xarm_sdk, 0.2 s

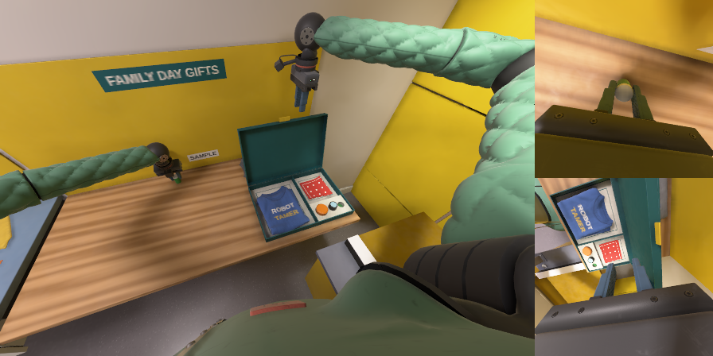R 703 -334 410, 0 0 -100, 100 1 0, 30. L 867 232 37, 24 0 -97, 1 -100 0, 27. Base. Head -18 48. Camera 140 -26 723, 63 -21 -75, -31 -95 0
right.set_servo_cartesian([703.0, -334.0, 410.4, -179.8, -0.1, 90.4])
right.set_gripper_position(230)
left.set_servo_cartesian([867.2, 232.2, 36.9, -179.9, -13.7, 0.7])
left.set_gripper_position(211)
base.move(0.0, 0.0, 0.0)
head.move(-18.0, 47.9)

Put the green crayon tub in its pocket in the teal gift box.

right.set_servo_cartesian([703.1, -334.0, 410.4, -179.8, -0.1, 90.4])
right.set_gripper_position(234)
left.set_servo_cartesian([866.8, 232.4, 36.5, -179.9, -13.7, 0.7])
left.set_gripper_position(160)
